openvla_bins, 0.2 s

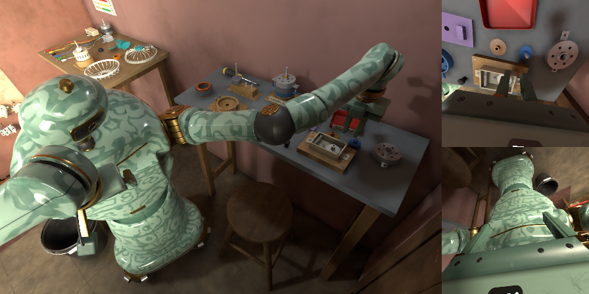R -240 99 498, -17 27 95, -87 42 -28, 110. L 385 -47 715, 6 71 71, 74 44 -50, 22. Base. Camera 610, -10 -68 -73

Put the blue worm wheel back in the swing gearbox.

128 128 128 128 128 128 255 147 123 134 133 132 123 51 128 128 128
